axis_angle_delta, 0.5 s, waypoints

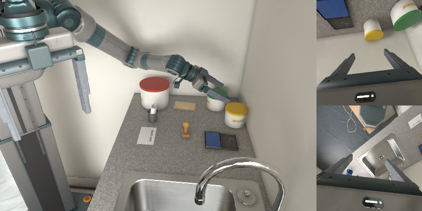R 602 5 465, 0 0 -100, 0 100 0, 128. L 464 747 201, 48 69 -54, -79 61 8, 114. Camera 1052 -80 748, -67 52 -53, 62 78 -1

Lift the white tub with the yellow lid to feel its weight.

right position: 0.0 0.0 0.0
left position: -1.2 5.2 -12.8; rotation: 0.43 -0.70 0.56 12.2
